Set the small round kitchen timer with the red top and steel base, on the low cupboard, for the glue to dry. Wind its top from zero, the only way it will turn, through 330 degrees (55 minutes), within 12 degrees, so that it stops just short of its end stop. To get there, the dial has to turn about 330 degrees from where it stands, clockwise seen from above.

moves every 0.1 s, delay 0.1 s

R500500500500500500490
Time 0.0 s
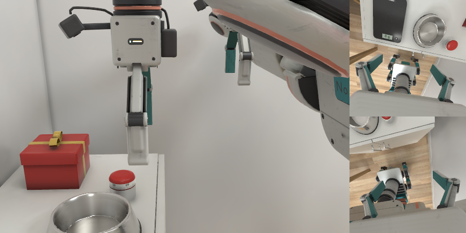C517 R533534441500600500497500600144e539501519 L486543364500600500497500600144e514490285

R494501499
R484503496500500500481
R467506492
R450510488500500500490
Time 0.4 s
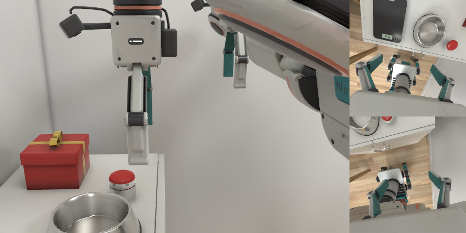C517 R531534440500600500497500600125e538501518 L486543364500600500497500600144e514490285

R436515485
R427520483500500501490
R424525483
R423530482500500501491
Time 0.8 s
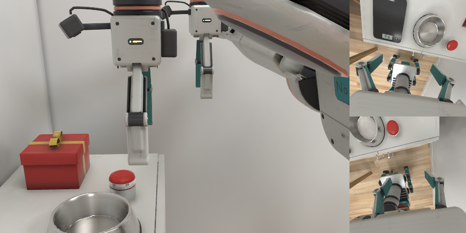C517 R511539436501600500497500600105e532502514 L486543364500600500497500600144e514490285

R425535483
R427540483500500502490
R431546484
R435553485500500502500
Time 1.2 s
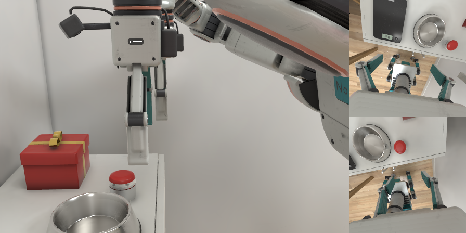C517 R487550431502600500497500600086e523505505 L486543364500600500497500600144e514490285

R444556487e476531478
R455556490
R468549493
R479539495
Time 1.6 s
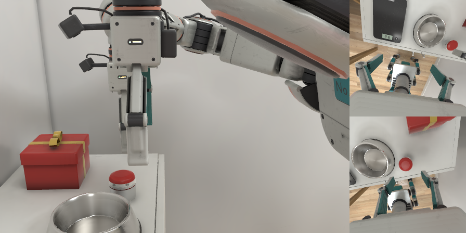C517 R470567427501600500497500600086e514513498 L485543364500600500497500600144e514490285

R488526497
hold
R498507499
hold
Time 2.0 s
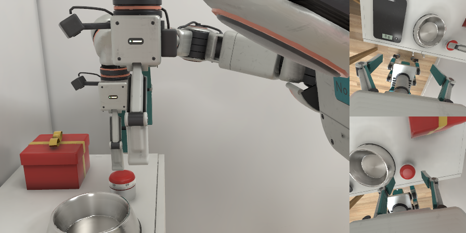C517 R466576426500600500497500600086e512519496 L486543364500600500497500600144e514490285

hold
hold
R500510500
R500520501
R500529501
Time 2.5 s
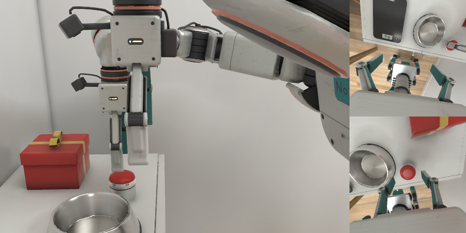C517 R466576426500600500497500600086e512519496 L486543364500600500497500600144e514490285

R499532501
R499528500
R500522500
R500513500
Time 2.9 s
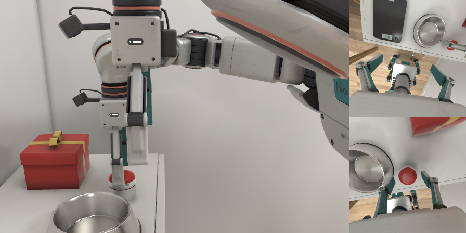C517 R465586426500600500497500600086e512524496 L486543364500600500497500600144e514490285

hold
hold
R500501500500500500460
R500500500500500500460
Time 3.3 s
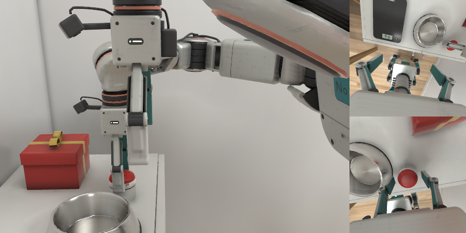C517 R465589426500600500497500600086e512526496 L486543364500600500497500600144e514490285

R500500500500500500460
R500500500500500500460
R500500500500500500490
R500500500500500500490
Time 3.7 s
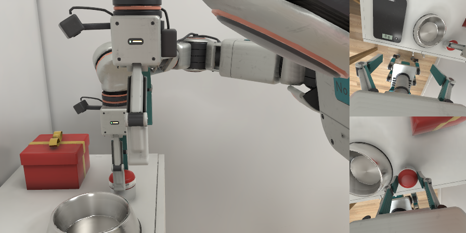C517 R466589426500600500497500600061e512526496 L486543364500600500497500600144e514490285

R500500500500500500490
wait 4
R500504500
R500508500500503500500
R500509500500514500500
R500509500500529500500e500515500
R500509500500546500500
R500509500500560500500
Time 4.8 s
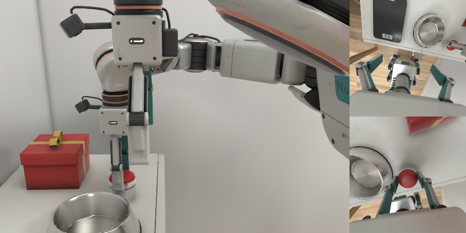C517 R466589426500600500509500600061e512527496 L486543364500600500497500600144e514490285

R500509500500569500500
R500509500499573500500
R501509500499574500500e501525500
R501509500499574500500e501527499
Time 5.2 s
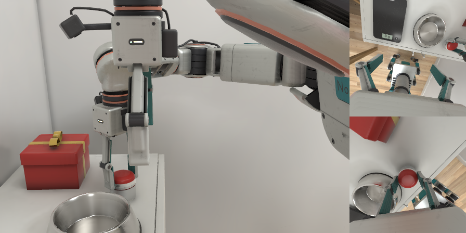C517 R466589426500600500571500570061e512532496 L486543364500600500497500600144e514490285

R501509500499575500500e501528498
R500509499500575500500e501527497
R500509499500575500500
R500509499500575500500
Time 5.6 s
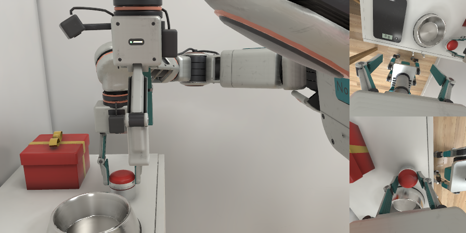C517 R466589426500600500600500497061e512538495 L486543364500600500497500600144e514490285

R500509499500575500500e502518497
R500509499500575500500e502512499
R500509499500575500500e502507500
R499509499500575500500e501507500
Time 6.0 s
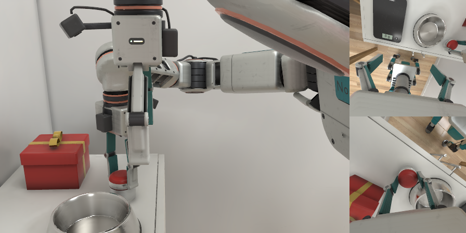C517 R466589426500600500566500424061e512543494 L486543364500600500497500600144e514490285

R499509499500575500500e501506500
R499509499500575500500e501505500
R499509499500575500500e501504500
R499509499500575500500e501502501
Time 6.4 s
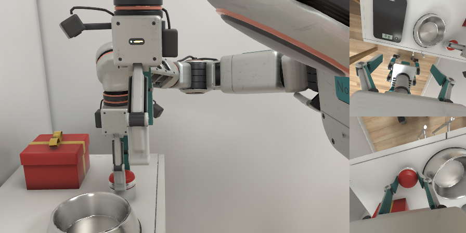C517 R466589426500600500489500401061e512543494 L486543364500600500497500600144e514490285

R499509500500575500500e500503500
R499509500500575500500e501504500
R499509500500575500500e501504500
R499509500500575500500e501503500
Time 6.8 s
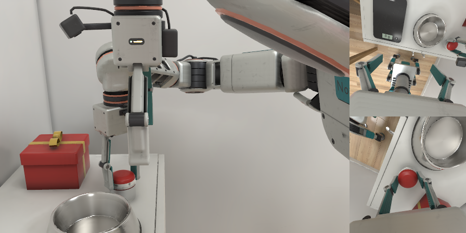C517 R466589426500600500420500440061e512543494 L486543364500600500497500600144e514490285

R499509500500575500500e501506500
R499509501500575500500e501506500
R499509501500575500500e501511499
R499509501500573500500
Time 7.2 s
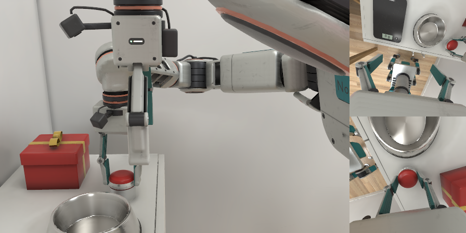C517 R466589426500600500402500518061e512543494 L486543364500600500497500600144e514490285

R499509501500564500500
R500509501500551500500
R500505501500533500500
R500502501500518500500
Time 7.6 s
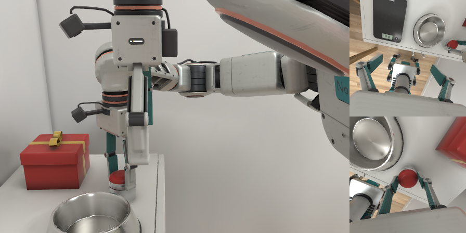C517 R466589426500600500438500578061e512546493 L486543364500600500497500600144e514490285

R500501500
hold
hold
hold
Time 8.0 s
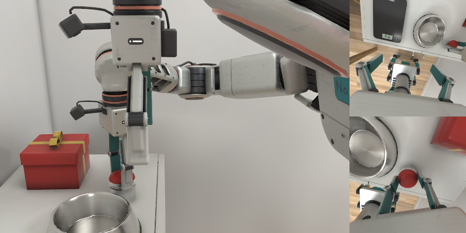C517 R466589426500600500450500587061e512547493 L486543364500600500497500600144e514490285

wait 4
R500502500
hold
hold
R500502500500500500525
hold
hold
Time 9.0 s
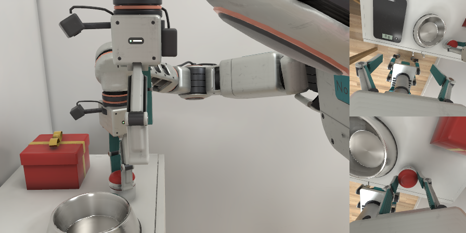C517 R466589426500600500451500587061e512547493 L486543364500600500497500600144e514490285

hold
hold
hold
R500496500
R500488500
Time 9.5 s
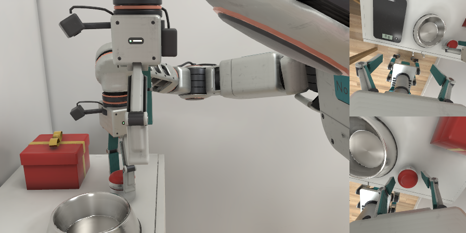C517 R466590426500600500451500587086e512547493 L486543364500600500497500600144e514490285

R500475500
R500462500e495469500
R500453500e495460500
R500447500
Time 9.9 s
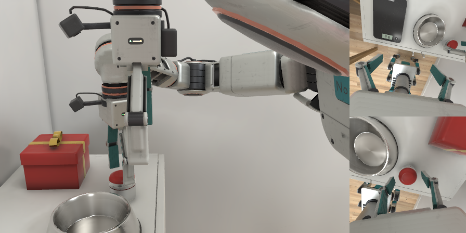C517 R466583426500600500451500587086e511543493 L486543364500600500497500600144e514490285

R500450500
R500459500
R500472500
hold
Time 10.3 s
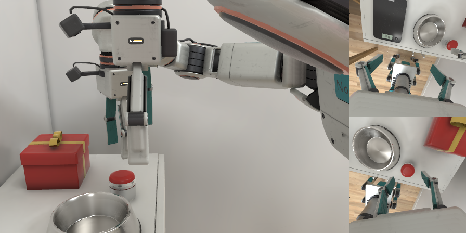C517 R465567426499600500451500587086e510530492 L486543364500600500497500600144e514490285

hold
R500498500
hold
hold
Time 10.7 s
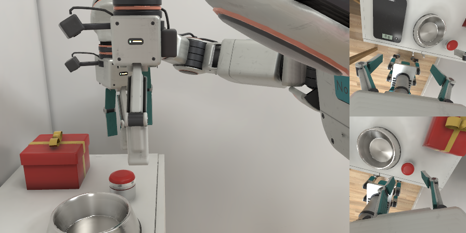C517 R466564426500600500451500587086e509527492 L486543364500600500497500600144e514490285

hold
hold
R500500500
hold
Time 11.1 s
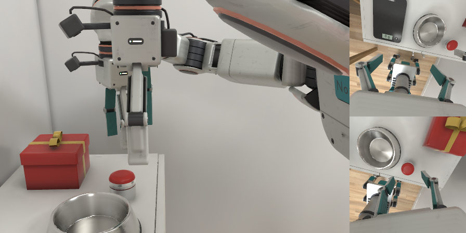C517 R466563426500600500451500587086e509527492 L486543364500600500497500600144e514490285

hold
hold
hold
hold
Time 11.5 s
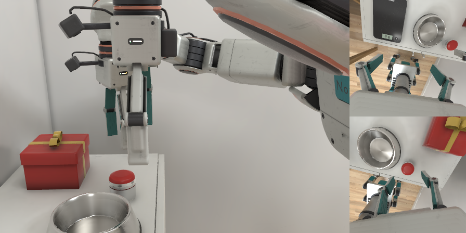C517 R466563426500600500451500587086e509527492 L486543364500600500497500600144e514490285

hold
hold
hold
hold
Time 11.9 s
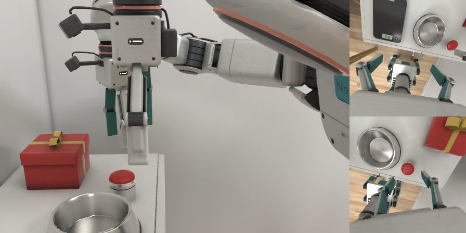C517 R466563426500600500451500587086e509527492 L486543364500600500497500600144e514490285

hold
hold
hold
hold
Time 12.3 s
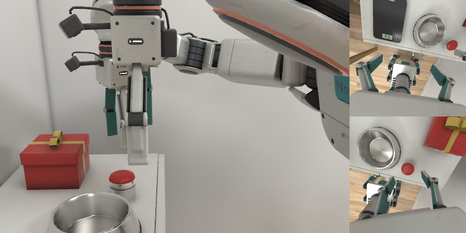C517 R466563426500600500451500587086e509527492 L486543364500600500497500600144e514490285

done
